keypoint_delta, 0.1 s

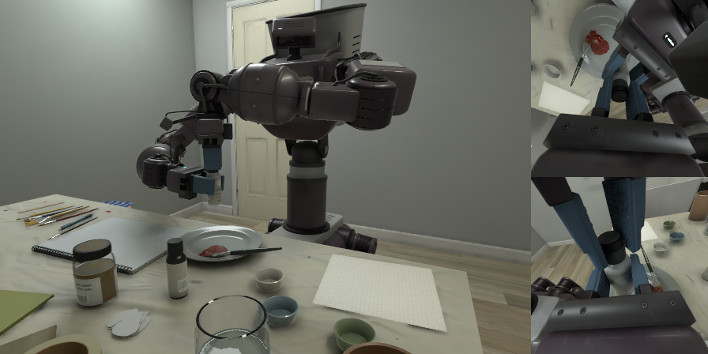R -124 171 736, 91 10 -39, -39 -1 -92, 33. L -125 120 737, 0 100 -1, -8 1 100, 24. Camera 318, 0 20 98, 100 1 0

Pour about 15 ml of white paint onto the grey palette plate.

R502500505494500480496500498 L500500500497500474503500526
